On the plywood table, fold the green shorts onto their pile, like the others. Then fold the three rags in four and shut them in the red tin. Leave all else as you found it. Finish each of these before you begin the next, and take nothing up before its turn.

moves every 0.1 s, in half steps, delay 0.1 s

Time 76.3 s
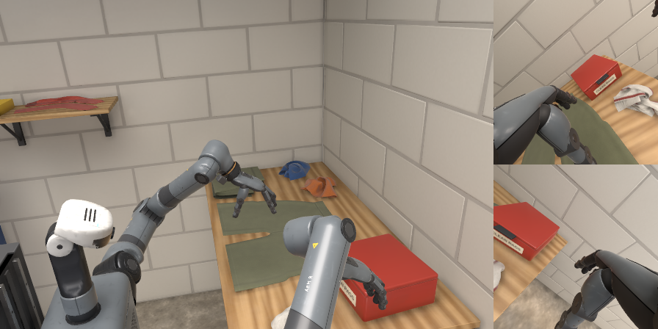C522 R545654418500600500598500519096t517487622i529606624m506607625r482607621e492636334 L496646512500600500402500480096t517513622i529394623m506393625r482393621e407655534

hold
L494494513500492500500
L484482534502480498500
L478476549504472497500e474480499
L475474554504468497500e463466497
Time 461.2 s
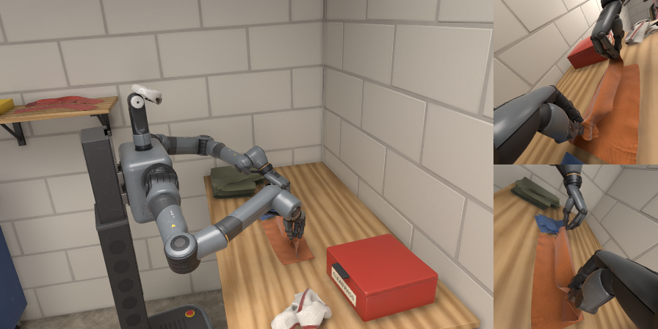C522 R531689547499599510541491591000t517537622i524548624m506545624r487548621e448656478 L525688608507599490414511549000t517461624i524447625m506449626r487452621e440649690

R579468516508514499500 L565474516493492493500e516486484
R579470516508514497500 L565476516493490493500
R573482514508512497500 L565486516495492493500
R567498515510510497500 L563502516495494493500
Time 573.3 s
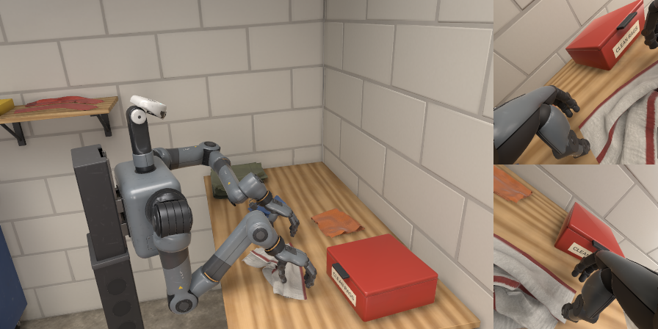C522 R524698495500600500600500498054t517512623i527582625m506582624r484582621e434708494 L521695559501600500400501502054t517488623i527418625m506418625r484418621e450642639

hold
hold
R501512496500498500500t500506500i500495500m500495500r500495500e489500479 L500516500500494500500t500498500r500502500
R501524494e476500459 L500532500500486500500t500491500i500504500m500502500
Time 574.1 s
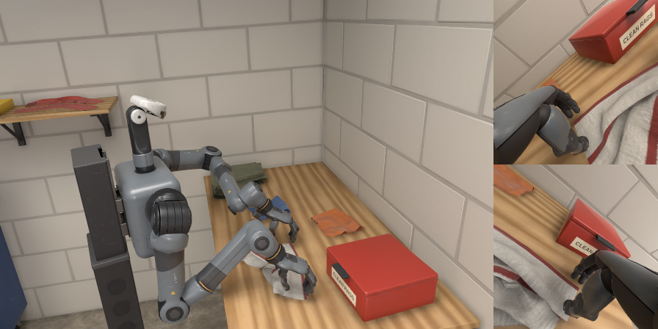C522 R525706493501600501600499501039t517520623i526575624m506576624r485577621e427707482 L522705559502600500401502488045t517482623i526421625m506420625r484420621e451648636

R499516496e486494472 L502520500500492498500
L500506500500496500500t500502500
R500500500
L500500500
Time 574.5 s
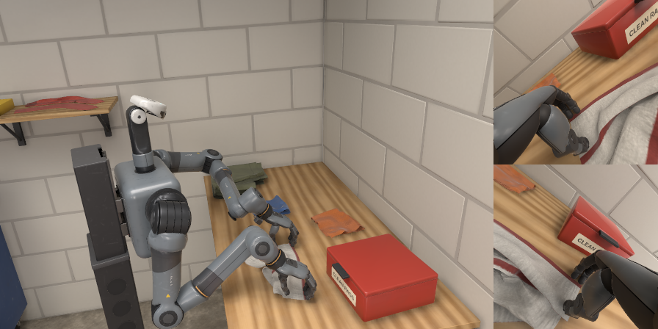C522 R525708492501600501600499502042t517518623i526576625m506576624r485576621e425707478 L522708559502600499401502484048t517485623i526421625m506421625r484420621e451650635

R500502500 L500502500
R500512500e493498491 L500512500
R500520500e485494482 L500520500
R500516500e488496487 L500516500
hold
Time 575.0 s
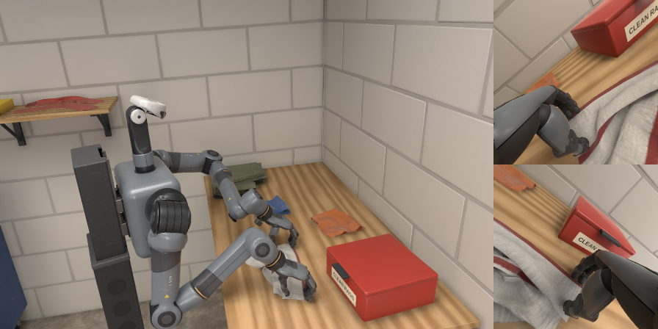C522 R524709492502600501600498502041t517518623i526576625m506576624r485576621e424706476 L522709559502600499401502484048t517485623i526421625m506421625r484420621e451651634

R502514500
Rt500498501
hold
Rt501497501e494498489 L500512500502500498500t501501501
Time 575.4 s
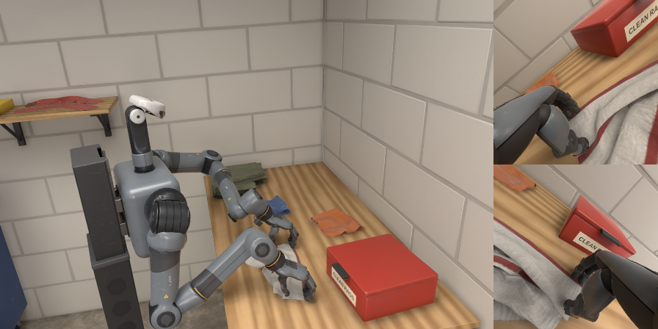C522 R524709492501600501600499502041t516519623i526576625m506576624r485576621e425706476 L522709559502600499401502484047t516485623i526421625m506421624r484420621e451651634

R504512499498500502500t501497501
Re496496486
Rt500496501 L502512502500500498500t501502501
hold
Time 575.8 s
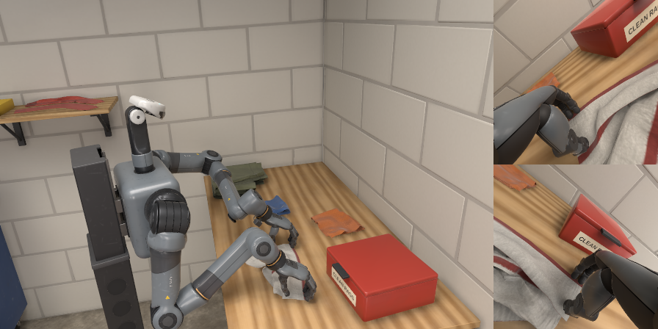C522 R525709492500600500600500502042t517518623i526576625m506576624r485576621e426706473 L522709559503600500401503484048t516485624i526421625m506421625r484420621e451651634

Rt500497501
Rt500501501i500497500m500498500r500497500 Lt501498500i500503500m500503500r500503500
Rt500504500i500495500m500495500r500495500e489498491 L500514500t501495500i500505500m500505500r500505500
Rt500505500i500495500e489496481 Li500505500m500505500r500505500
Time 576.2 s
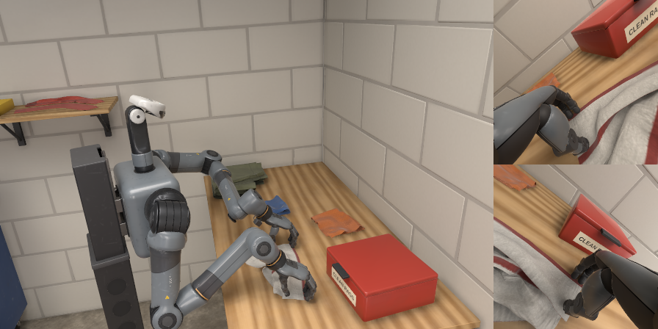C522 R524709492500600501600500502040t517519624i526575625m506575624r485575621e426706473 L522709559503600499401503484046t516485624i526423625m506422625r485422621e451651634

Rt500505500i500495500m500495500r500495500e489492475 Li499506500m500505500r500505500
Rt500505500i500495500m500495500r500495500e489492475 Lt501495500i499506500m500505500r500506500
R504512499502500498500t500505500i500495500m500495500r500495500e489492477 Lt501495500i499506500m500505500r500506500
Rt500501500i499495500m500495500r500495500e489494477 Lt501494500i499506500m500505500r500506500
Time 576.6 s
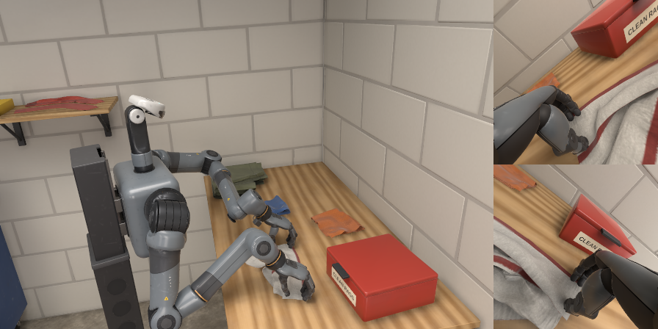C522 R524709492500600501600500502031t516521624i525568625m506568624r485569621e426704468 L521709559503600499401503484037t516483624i526430625m506429625r485429621e451651634

R504512499500500498500i499495500m500495500r500495500 Li499506500m500505500r501506500
Ri499495500m500495500r500495500 Lt501493500i499506500m500505500r501506500
Ri499494500m500495500r500495500 Lt501498500i499506500m500505500r501506500
R504512499500498498500i499494500m500495500r500495500 Li499506500m500505500r501506500
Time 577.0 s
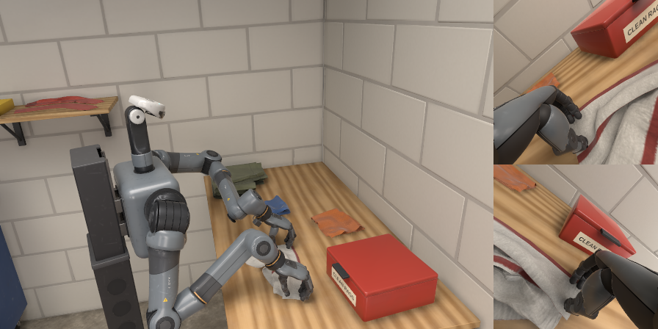C522 R524709492501600501600499502025t516521624i525562625m506562624r486563621e426704466 L521709559503600499401503484030t515482624i525437625m506435625r486436621e451651634

Ri499494500m500495500r500495500 L504514503502500498500i499506500m500505500r501506500
R504512497500500498500i499494500m500495500r500495500 Li499507500m500505500r501506500
Ri499494500m500495500r500495500 Li499507500m500505500r501506500
R504512499499500496500i499493500m500495500r500495500 L502514502501500496500i499507499m500505500r501506499
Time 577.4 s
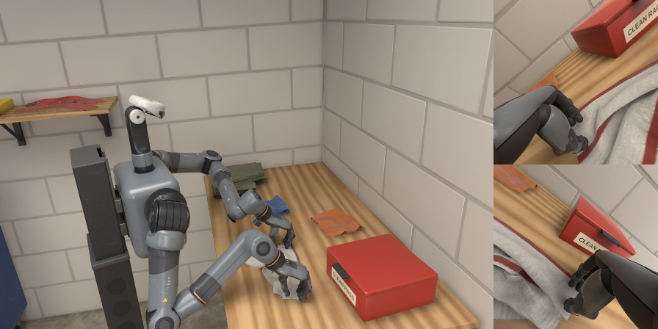C522 R524709492501600501600499502019t517520624i524555625m506556625r487557621e425704466 L521709559503600499401503484024t516483624i524444625m506441625r487443621e451651634

Ri499493499m500495500r500495500 Li499507499m500505500r501506499
Rm500495500r500495500 L503514504501500496500m500505500r501506500
Rm500495500r500495500 L503514504m500505500
Rt502521496i499493497m500497498 Lm500506500
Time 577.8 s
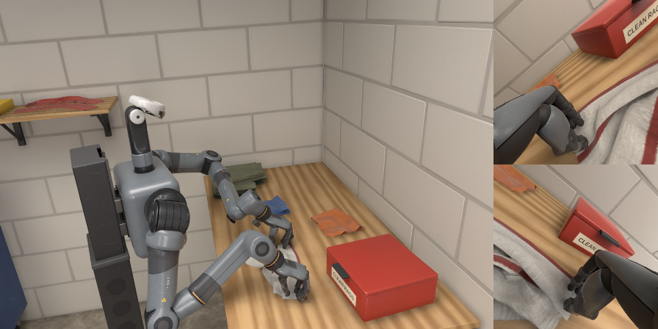C522 R524709492503600501600497502012t516520624i524548624m506550625r487551621e425704466 L521709559506600500401505485017t516483624i524452624m506447625r487451621e450651635

Rt503536489i499485493m500493495 Lt501490499i500501500m500501499
Rt505545481i498479489m500491494 Lt502475495i499508496m500504497
R504510499m500491495r500499500 Lt504460488i499516492m500507495
Rt506531485i498480489 Lt506457482i498519489m500510494
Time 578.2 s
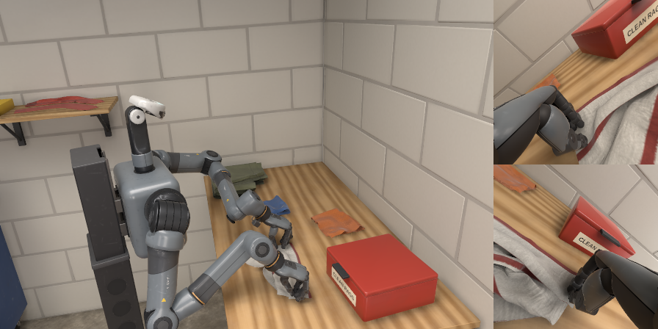C522 R524709492503600501600497502000t515538621i523544623m506545622r487548621e424704466 L521709559505600500401505485000t516470622i523458622m506452623r487452621e450651635

Rt507531485m500492496 Lt505468485
Rt507531484m500491496 Lt506470485m500508497
Rt507531484 Lt507470485
Rt507532484 Lm500509496
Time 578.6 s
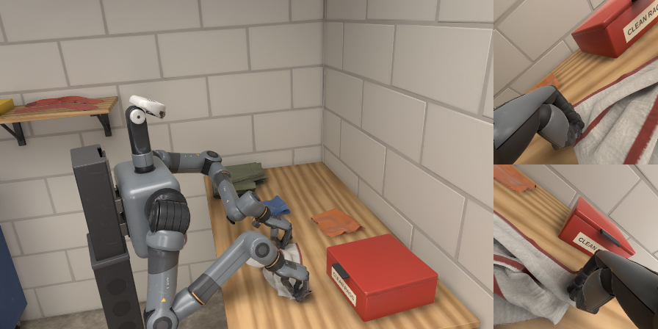C522 R524709492503600501600497502000t515538621i523544623m506544623r487547621e424704466 L521710559506600500401506485000t515462621i523456623m506455622r487452621e450652635

R502506500t507531485i499482490r500501500 L502506502t507470486
R502498500t505519493i500498499m500503500r499509501 L502498502t505482493i500505497m500497500r499491501
R502488500t502493501i502519503m500520503r498524502e507504509 L500488502t502507502i502480504m500479504r498476502
R504480497t501471503i503534503m500533503r497531501e510516557 L500480500t502528503i503464503m500464503r497465501
R500478500t501467503i503532501m500533502e511524599 L500476500t501532503m500470502r498475499
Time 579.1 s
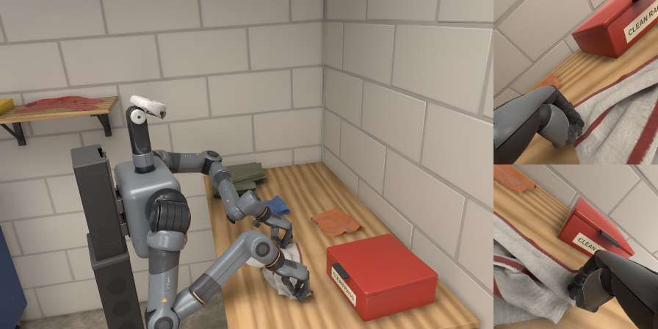C522 R525708492503600501600497502000t516539621i524554625m506556625r486562623e425705471 L522708559506600500401506484001t516462621i524447625m506444625r486437623e450651635

R501482508500494500500t500476501i502520499m500521499r499511498e517516566 L502480500500504500500t500524501i502480499m500484499
R506486511498488502500i501511498m500511498r499509498e525504507 L506484499500508502500i501489499m500490499r499494498
R510488511498486502500e529498476 L507486495501508504500i501494499
R510488511498486502500e529496472 L507488495501508504500
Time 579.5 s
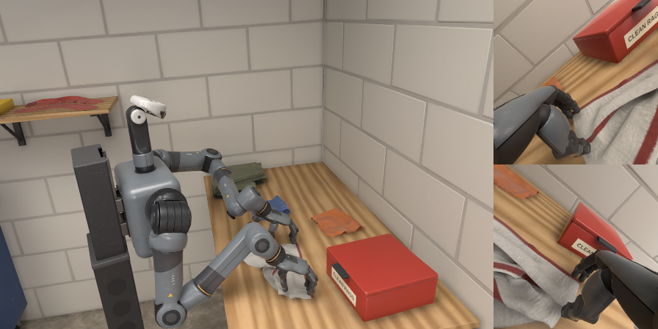C522 R526704494502600501600498508057t516510623i527582625m506584624r484582621e430707477 L522704559505600500401505488057t517491624i527418625m506418625r484417621e451648635

R510488513498486502500m500501500e529496472 L506488497501510504500
R510486515500486502500e529496474 L506486499499510504500
R510486513500488502500 L506486497499508504500
R508488511500488502500 L505488495501508504500
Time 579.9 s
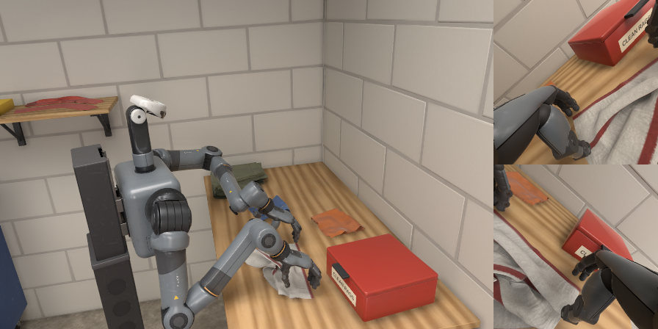C522 R528701496501600500598499518060t516509623i527585624m506585624r484585621e436706472 L524701558502600500400502495060t516492623i527415625m506415625r484415621e451645636

R508492511500490500500 L505492495500510502500
R505496509500494500500 L503494496500508502500
R504496512500494500500 L504496497500506500500
R502496512 L503496496500506500500
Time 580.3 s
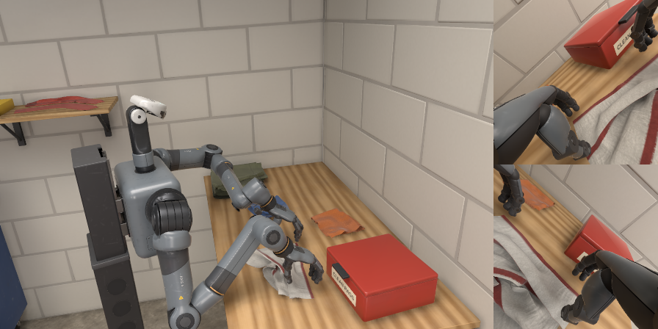C522 R529700499500600500597500524060t516509623i527585624m506585624r484585621e440706472 L525699557500600500400500501060t516492623i527415625m506415625r484415621e452644635

R503496510500496500500 L503498496500508500500e502492500
R503498510500496500500 L503498494500508500500e502492500
R503498510500496500500 L505496495500506500500e504492497
R503496510500496500500 L503496496500506500500
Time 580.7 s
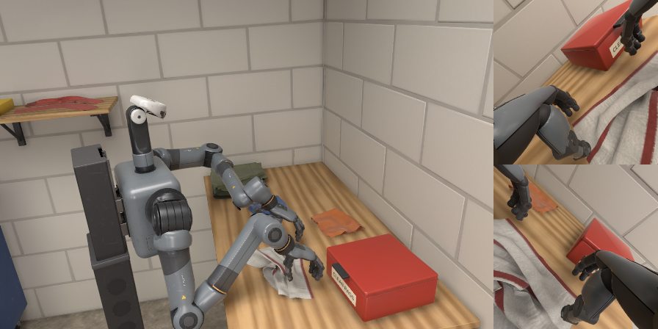C522 R530699501500600500596500528060t516509623i527585624m506585624r484585621e442706472 L525699556500600500400500506060t516492623i527415625m506415625r484415621e452643635

R503498506500496500500 L502498498
R500500502
hold
hold
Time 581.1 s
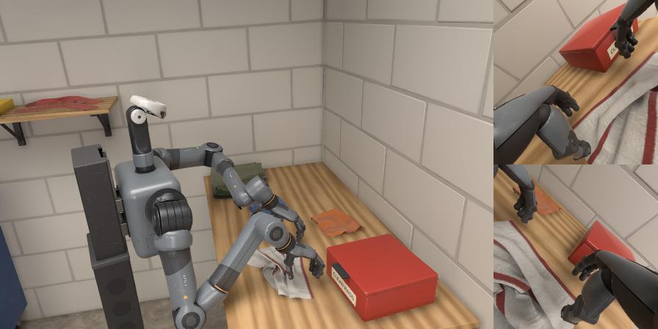C522 R530698502500600500595500530060t516509623i527585624m506585624r484585621e443706472 L526698556500600500400500508060t516492623i527415625m506415625r484415621e452642635

R497512490500510500500t500506500i499494500m500495500r500495500 L498512498500494498500t500503500i500497500m500497500r500497500
R496522482500520502500 L496524499500488498500
R495528480500524502500t500506500m500495500r500495500e470498486 L494528499500486498500
R493528481500524500500t501503500m500499500r500496500e470492470 L494528501500486498500
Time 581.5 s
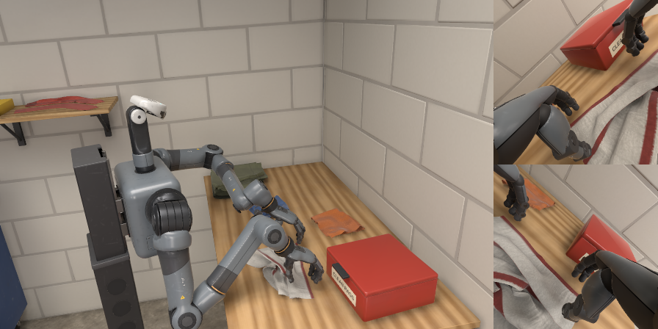C522 R530702499499600500598501518049t516514623i526579624m506581624r484581621e438706471 L525702556501600500400501502065t516495623i527413625m506412625r484412621e453645634

R493528481502522500500t501513499i499493500m500497500e469494480 L494528499498486498500
R496524482502520502500t500502500i500498500m500499500 L496526499498488498500
R496516488500514502500t501510499i499493500m500496500 L498516500500492500500
Rt500494500i500503500m500499500
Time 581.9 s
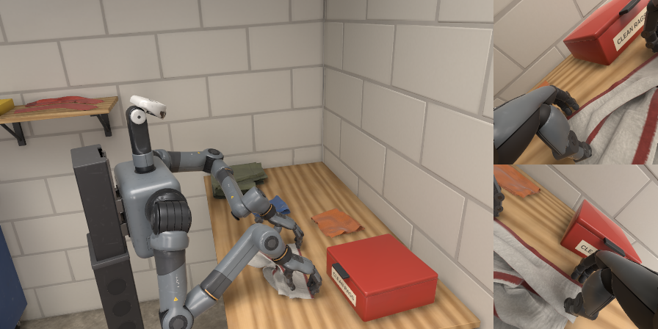C522 R528707495498600501600502504039t517521623i526575624m506578624r485578621e433706469 L524708555502600499400502493066t516495623i527412625m506412625r484412621e453649633

L500500500
Rt499493501
hold
R500506500 L498506500
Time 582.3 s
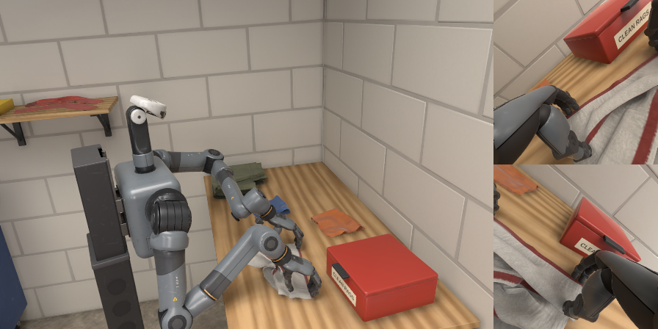C522 R528707495498600501600502504046t517516624i526578625m506578624r485578621e433706469 L524708555502600499400502493066t516495623i527412625m506412625r484412621e453649633

R500512500 L500514500
R500516500 L500518500
R500516500 L500514500
R500514500 L498514500t501499500
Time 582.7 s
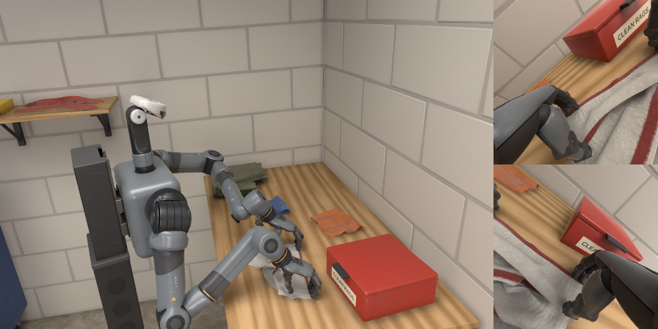C522 R528709495499600501600501504046t516516624i526578625m506578624r485578621e432705469 L524709555502600499400502493066t516495623i527412625m506412625r484412621e453650632

Rt501500500 L500516500
Rt501499500
hold
Rt501503500i500498500m500498500r500497500 Lt501496501i500502500m500503500r500503500
Rt501507500i500497500m500499500r501494500 Lt501495500i500504500m500505500r500505500
Rt502523496i499488498m500494499 L500514500
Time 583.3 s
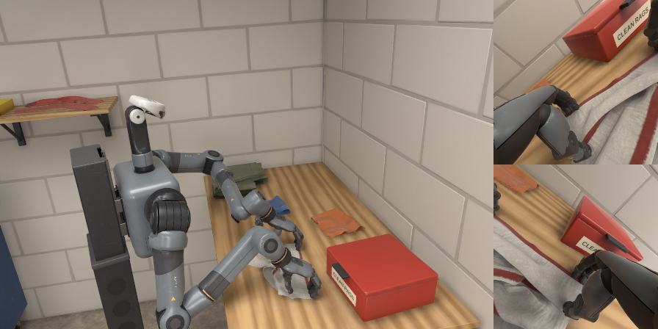C522 R528709495498600501600502504045t516516623i526577624m506577624r485577621e432706469 L524709555502600499400502493065t516494623i527413625m506413624r484414621e453650632

Rt504537489i498480496m500490498 Lt501490500i500503500m500502500r500504500
Rt504538486i498479494m500488497r500497500 Lt502474497i499512499m500506499r500504500
R504510499t503521493i499487497m500491499r501494500 Lt504460493i498520498m500510499
Rt500502501i500495500r501493500 Lt503468494i499516498m500510499r500504500
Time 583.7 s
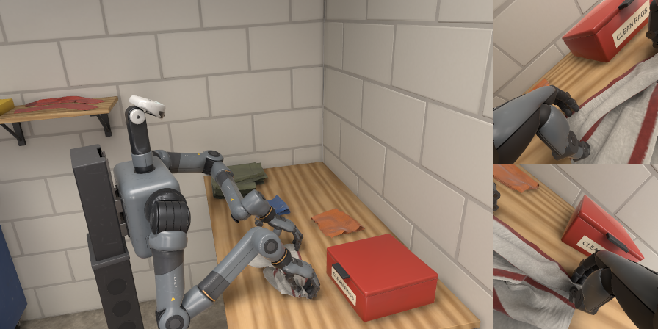C522 R528710495498600501600501504003t519545616i525562622m506567622r485571621e432706469 L524709555502600499400502493046t516482623i526421625m506418624r484419621e453650632

Rt500496503i500498501m500497501r501493500 Lt502486497i499511498m500510499r501509500
Rt499493504i500499501m500498501r501494500 Lt500503502i500505500m500508500r501512500
Rt499492504i500500501r500495500 Lt499508504i500501501m500505501r501511500
Rt499493503i500501501m500499501 Lt499509503i500499501
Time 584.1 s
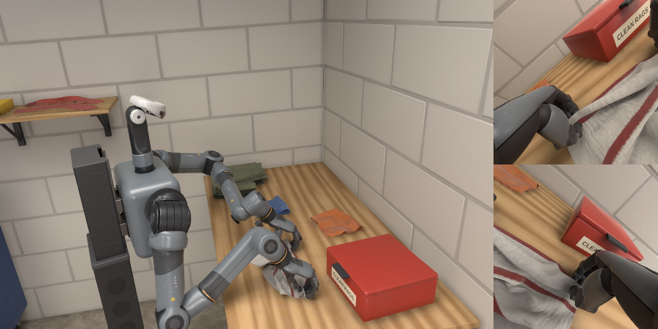C522 R528710495499600501600501504006t518541620i525561623m506564623r486563621e431706469 L524710555503600499400503493012t518461619i525434623m506430623r485429621e452651632

Rt499495502r500497500 Lt499506502m500502501r500505500
Rt500495502i500502501 Lt499505502i500499501
Rr500498500
Rt500495502 Lr500502500
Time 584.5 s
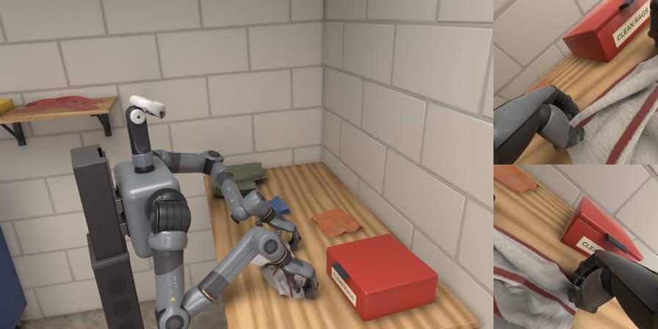C522 R528709495499600501600501504008t518538622i525561624m506564624r486559621e432706469 L524710555503600499400503493017t518467622i525434624m506432624r486436621e452651632

Rm500499501 Lm500501501r500502500
R502510500500500500500t500506498i500496499m500496499r500499500 L500510502500500500500t500493498i500505499m500504500
R504508499t502519492i499488496m500492498 L502508502500500498500t502479492i499513496m500508498
R504506499500500500500t504532483i498480492m500489496r500499500 L503508504499500496500t504467484i498520493m500512496r500501500
Rm500490496r500499500 L502504502i499517494m500510497r500502500
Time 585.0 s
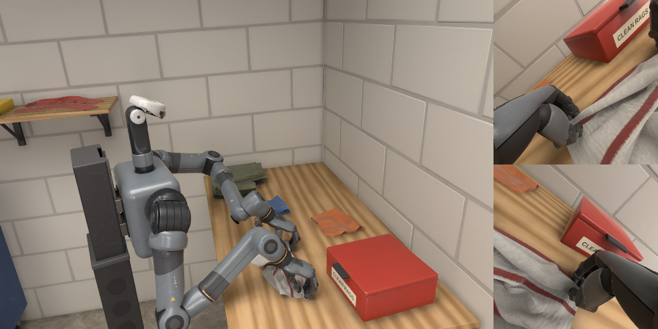C522 R529710496500600501600500504002t517541620i525558623m506560623r486558621e432706469 L525710555505600499400505493000t518456619i525441622m506438622r486438621e452651633

R502504500m500490496r500498500 Li499516494m500509498r500503500
R500502500t505529485i498481492m500490496 L500502500502500500500t504477488i499517493m500509497r500503500
Rm500489496r500497500 Li498518493m500509497r500503500
Rt505529484i498479491 L500502500t504476487i498519493m500510497r500503500
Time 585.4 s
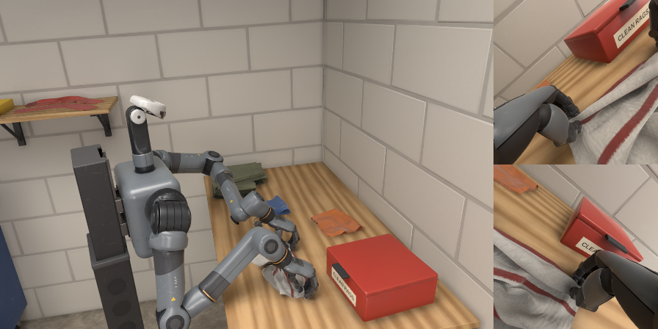C522 R529709496500600501600500504001t516542621i525559624m506560624r487557621e432706469 L525710556506600500400506493000t518454619i525440623m506440623r486441621e452651633

Rt506530484m500488495r500497500 Lt504476486i498520492m500510496r500503500
Rt506530483 Lt504475486i498521492m500511496r500503500
Ri498478491m500488495 Lt504474485i498521491
Ri498478490r500498499
Rt506531483 Lt504473485i498521491m500511495r500502500
R500496500i498478490m500487495 L500496500
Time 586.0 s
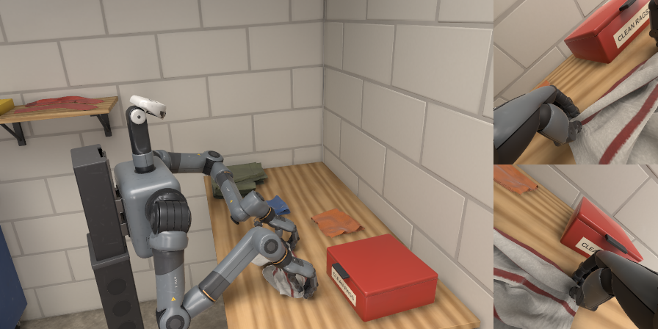C522 R529709496500600501600500504000t516542621i525559624m506559624r487555621e432706469 L525709556506600500400506493000t518455620i525441624m506441624r487445621e452651633

R500488500 L500488500
R500480500i498477490m500487494r500498500 L500480500t504472484i498522490m500512495
R500476500t506532482 L500476500e503482504
R500466502499496496500m500487494 L499466504e501476508
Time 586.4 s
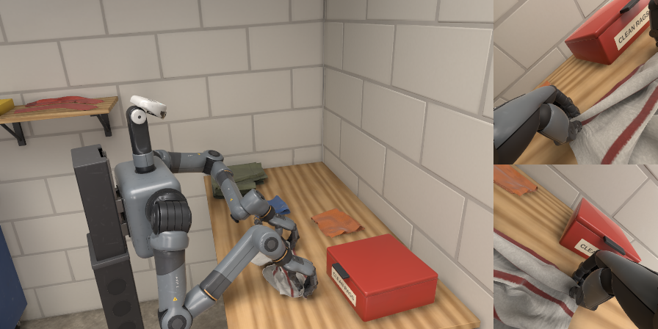C522 R529706496500600501600500504000t516542621i525559625m506559625r487554621e434706469 L525707555506600500400506493000t518455620i525441624m506441624r487446621e452649633

R501452508499488492500 L497452510500500498500i498523490r500501500e496474515
R501444510499484490500i498477489e526512557 L496446513502502498500e494472517
R503442508499486490500e527520660 L496444513e494470515
R499460508501488496500e521510675 L495458511
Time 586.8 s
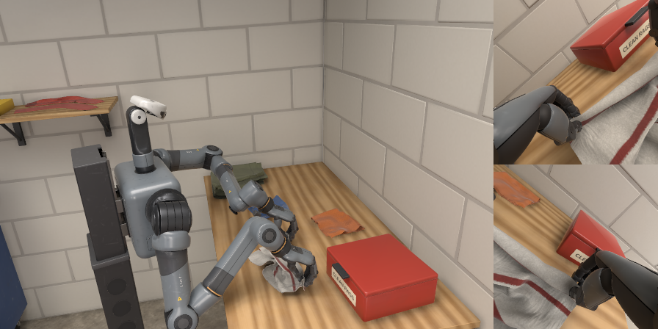C522 R530696496506600501599494512000t517542621i525558625m506559625r487553621e440708484 L524696557507600500400507494000t518455620i525441625m506442624r487447621e451643636

R497486508500494500500e511498593 Lt504471483m500512494
Re503500526
Rr500499500
R500500498
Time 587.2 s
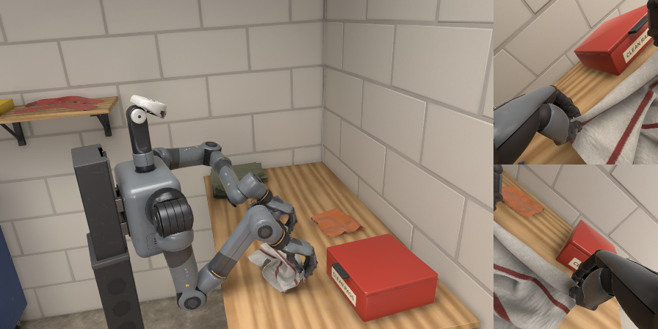C522 R530692498507600501599493516000t517542621i525558625m506559625r487553621e441708496 L524693558507600500400507494000t518455620i525441625m506442624r487447621e451642637

L500500502
hold
R498500502 L500500502
L500500502
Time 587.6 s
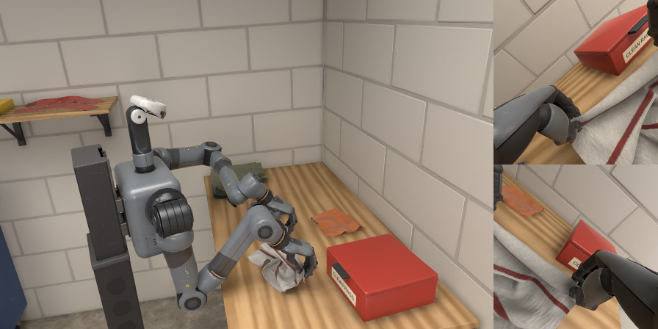C522 R530692498507600501599493516000t517542621i525558625m506559625r487553622e441708496 L524692558507600500400507494000t518455620i525441625m506442624r487447621e451642637

hold
hold
hold
hold
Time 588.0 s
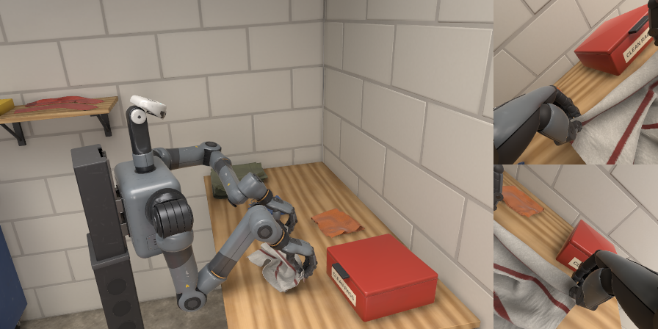C522 R529692498507600501599493516000t517542621i525558625m506559625r487553622e441708496 L524692559507600500400507494000t518455620i525441625m506442624r487447621e451642637

hold
hold
R505488509502492500500e515498508 L501482508500504498500
R508474517502486498500e533498504 L504466516497506496500
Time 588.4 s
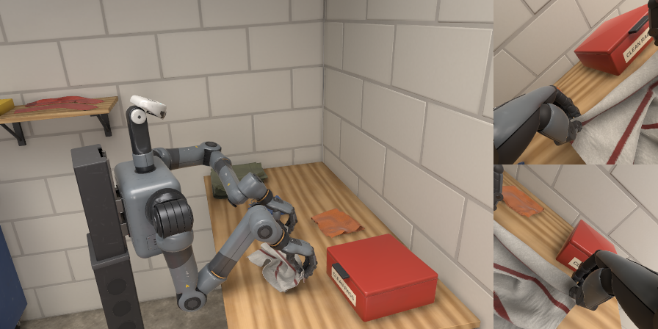C522 R530692499507600502598493518000t517542621i525558625m506559625r487553622e442708497 L524691559507600500400507495000t518455620i525441625m506442624r487447621e451641638

R509470521502484498500e539498489 L505458520
R511470521502484498500e539498475 L502460518498504498500
R511470519504482499500e540496466 L504458518498506498500
R511470519504482499500e540494464 L504460518498506498500
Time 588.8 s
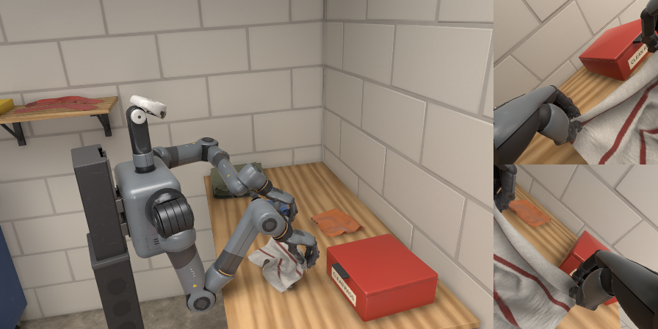C522 R532685503508600504595491530000t517542621i525559625m506559625r487553622e451707492 L525682563509600498400509499000t518455620i525441625m506442624r487447621e447637642

R511470519504484497500e538492465 L504460518498504498500
R509474519504486497500e534492467 L504462518498504498500
R506484511502490500500e522494481 L501476510
hold
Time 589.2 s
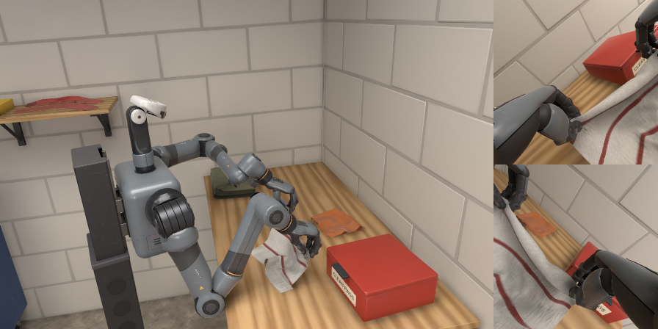C522 R534680507508599507592490539000t517542621i525559625m506559625r487553622e458706486 L526675566510599496401510501000t518455620i525441625m506442624r487447621e445633644

L500500500
hold
L500500500
hold
L500500498
R500500498
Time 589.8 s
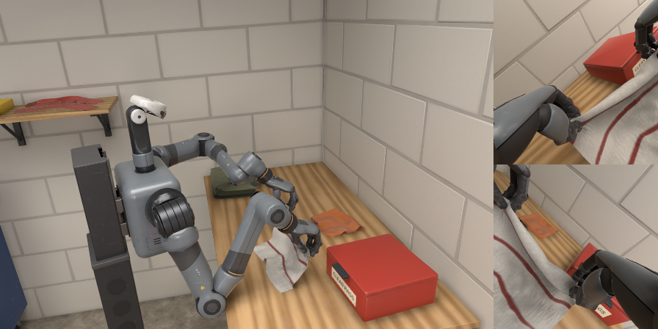C522 R534680507508599507591490539000t517542621i525559625m506559625r487553622e458706486 L526675566510599496401510501000t518455620i525441625m506442624r487447621e445633644

L500498498
hold
hold
hold
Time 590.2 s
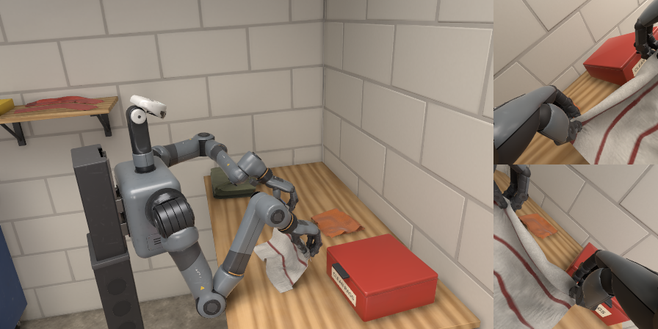C522 R534680507508599507591490539000t517542621i525559625m506559625r487553622e458706486 L526675566510599496401510501000t518455620i525441625m506442624r487447621e445633644

hold
Re499502522
Re499500553
Re502498572
Re502494576
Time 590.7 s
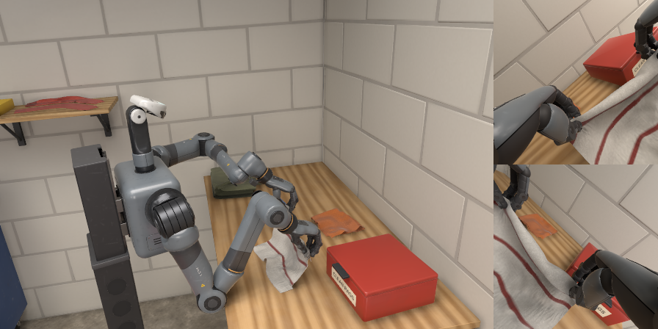C522 R534680506508599507591489539000t517542621i525559625m506559625r487553622e457705492 L526675566510599496401510501000t518455620i525441625m506442624r487447621e445633644

R502502498
hold
hold
hold
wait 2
